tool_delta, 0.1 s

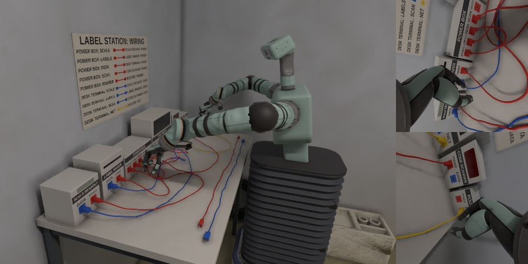R 58 458 1579, 4 91 42, -100 1 7, 11, tips 13 23 104, 13 56 106, 5 37 63. L -163 460 841, -24 91 -35, 82 0 -57, 11, tips 13 -23 104, 13 -57 105, 5 -37 62. Base. Camera 574, 1 34 94, 100 -4 0

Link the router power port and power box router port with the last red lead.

R512487498506499513501t500500500i500500500m500500500 L461521519492499484499t500500500i501501500m500501499 B500500500
